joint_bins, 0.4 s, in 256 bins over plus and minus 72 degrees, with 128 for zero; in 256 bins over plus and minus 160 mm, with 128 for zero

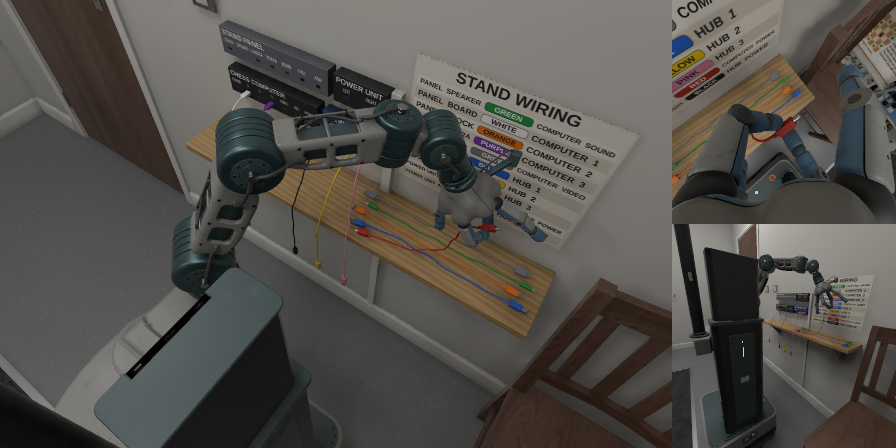R joints 90 44 19 81 9 50 120, -339 -523 998, -41 -28 -87, -18 96 -22, 6, tips 0 -15 153, 97 0 156, 0 10 152, -97 0 156. Torso joints 492. Base. Camera -399 66 1693, 35 -50 -80, -82 -58 0

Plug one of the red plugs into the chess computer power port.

142 111 160 99 145 136 120 0 128 128 128 128 128 128 128 128 128 128 128 128 128 128 128 128
